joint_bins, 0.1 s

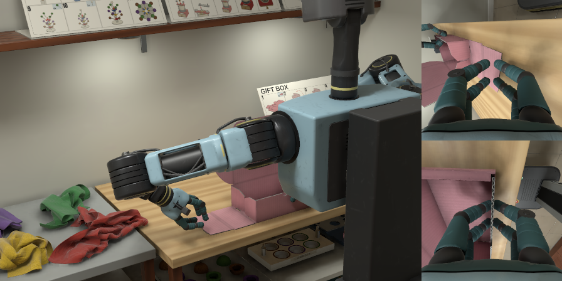R joints 101 40 -123 119 -99 61 78, 389 -132 52, 5 2 -100, -100 -2 -5, 0, tips 18 -4 130, 19 8 130, -19 7 130, -19 -5 130. L joints 64 71 -93 102 -50 48 93, 420 194 55, 1 -74 -67, -1 67 -74, 6, tips 18 11 131, 19 -11 131, -19 -11 131, -19 11 131. Torso joints 738. Base. Camera -971 952 827, 82 -47 -32, -51 -86 -3

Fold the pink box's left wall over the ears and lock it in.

128 139 128 131 130 121 119 0 128 128 128 128 128 128 128 128 128 128 128 128 125 125 128 122 130 129 122 14 128 128 128 128 128 128 128 128 128 128 128 128 128 128 128 128
